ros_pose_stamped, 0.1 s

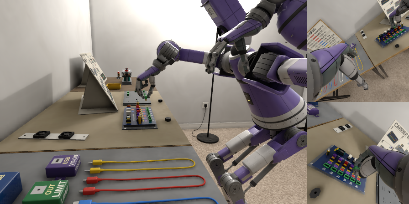R 571 47 103, 0 0 -100, 100 1 0, 8, tips 16 36 124, 23 59 125, 7 58 125, -10 43 56. L 348 367 259, 0 0 -100, -100 0 0, 96, tips 15 12 123, 21 -106 124, 4 -106 125, -13 -107 122. Base. Camera 633 942 317, -10 -96 -26, -99 10 1
right_pose: {position: {x: 0.5714, y: 0.0472, z: 0.1035}, orientation: {x: -0.704, y: -0.710, z: 0.001, w: 0.001}}
right_gripper: {position: 0.0077}
right_thumb: {thumb_x: 0.0155, thumb_y: 0.0356, thumb_z: 0.1237}
right_index: {index_x: 0.0234, index_y: 0.0587, index_z: 0.1248}
right_middle: {middle_x: 0.0066, middle_y: 0.0579, middle_z: 0.1248}
right_ring: {ring_x: -0.0099, ring_y: 0.0429, ring_z: 0.0558}
left_pose: {position: {x: 0.3483, y: 0.3674, z: 0.2592}, orientation: {x: -0.707, y: 0.708, z: 0.002, w: 0.000}}
left_gripper: {position: 0.0960}
left_thumb: {thumb_x: 0.0151, thumb_y: 0.0123, thumb_z: 0.1230}
left_index: {index_x: 0.0211, index_y: -0.1057, index_z: 0.1242}
left_middle: {middle_x: 0.0039, middle_y: -0.1064, middle_z: 0.1251}
left_ring: {ring_x: -0.0125, ring_y: -0.1069, ring_z: 0.1215}
base: {forward: 0.0000, left: 0.0000, turn_left: 0.000}

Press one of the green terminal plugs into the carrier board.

right_pose: {position: {x: 0.5649, y: 0.1002, z: 0.0985}, orientation: {x: -0.704, y: -0.711, z: -0.001, w: 0.000}}
right_gripper: {position: 0.0000}
right_thumb: {thumb_x: 0.0163, thumb_y: 0.0450, thumb_z: 0.1205}
right_index: {index_x: 0.0226, index_y: 0.0538, index_z: 0.1231}
right_middle: {middle_x: 0.0062, middle_y: 0.0533, middle_z: 0.1228}
right_ring: {ring_x: -0.0099, ring_y: 0.0425, ring_z: 0.0560}
left_pose: {position: {x: 0.3485, y: 0.3672, z: 0.2592}, orientation: {x: -0.706, y: 0.708, z: 0.001, w: 0.000}}
left_thumb: {thumb_x: 0.0151, thumb_y: 0.0120, thumb_z: 0.1231}
left_middle: {middle_x: 0.0040, middle_y: -0.1065, middle_z: 0.1250}
base: {forward: 0.0001, left: 0.0001, turn_left: 0.000}
